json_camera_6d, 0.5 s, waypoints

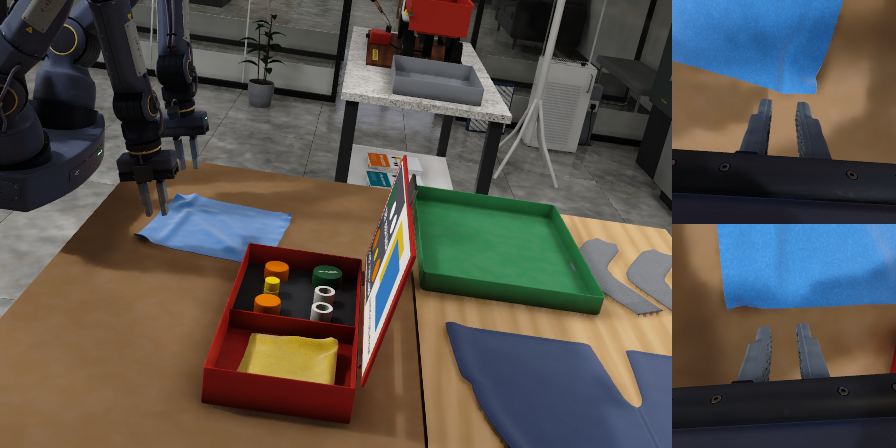R -369 -30 1641, 8 90 42, 99 -5 -9, 22. L -351 -144 1905, 9 93 35, -99 6 9, 22. Base. Camera 1573, 13 -91 -39
{"right": {"position": [-0.369, -0.030, 1.641], "rotation": [0.058, -0.430, 0.901, 0.995, -0.051, -0.088], "gripper": 0.022}, "left": {"position": [-0.351, -0.144, 1.905], "rotation": [-0.067, 0.355, -0.932, -0.994, 0.059, 0.094], "gripper": 0.022}, "base": [0.000, 0.000, 0.000]}

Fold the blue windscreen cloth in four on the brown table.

{"right": {"position": [-0.231, -0.100, 1.616], "rotation": [0.062, -0.390, 0.919, 0.989, 0.147, -0.004], "gripper": 0.022}, "left": {"position": [-0.215, -0.202, 1.856], "rotation": [-0.061, 0.390, -0.919, -0.990, -0.143, 0.005], "gripper": 0.022}, "base": [0.000, 0.000, 0.000]}
